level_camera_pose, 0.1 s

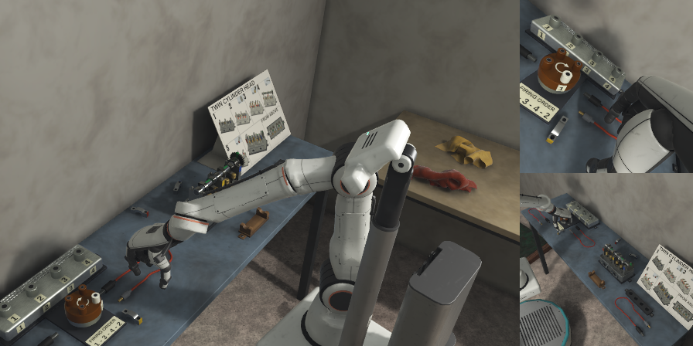R -198 1192 1119, 5 100 -1, -86 4 50, 44, tips 21 21 177, 21 112 178, 9 62 105, -14 57 94, -30 56 85. Base. Camera 2146, 5 59 81, 100 -9 0
R451798530505600499414504550044t500500500i500500500m500500500r500500500l500500500 B500500500

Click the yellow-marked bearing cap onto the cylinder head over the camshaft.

R447804519502600500414502550045i500501500r500500499l501500500
